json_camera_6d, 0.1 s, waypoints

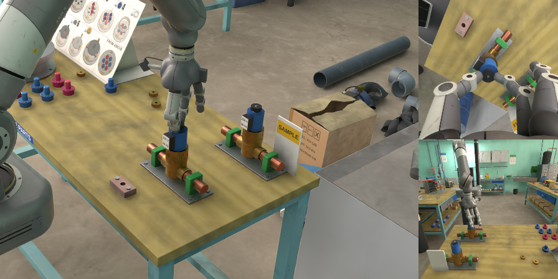R -78 -48 1504, -7 85 52, 27 -49 83, 23, tips 0 -24 175, 30 95 176, 0 22 177, -30 95 176. Camera 932, 7 -85 -52
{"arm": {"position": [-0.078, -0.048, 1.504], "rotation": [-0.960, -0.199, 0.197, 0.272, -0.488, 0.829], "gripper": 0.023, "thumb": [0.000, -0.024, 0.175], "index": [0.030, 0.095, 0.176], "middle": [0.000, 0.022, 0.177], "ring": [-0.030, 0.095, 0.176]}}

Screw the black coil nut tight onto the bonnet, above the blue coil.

{"arm": {"position": [-0.077, -0.048, 1.504], "rotation": [-0.565, -0.466, 0.680, 0.822, -0.249, 0.512], "gripper": 0.008, "thumb": [0.000, -0.004, 0.167], "index": [0.030, 0.095, 0.176], "middle": [0.000, -0.010, 0.163], "ring": [-0.030, 0.096, 0.176]}}
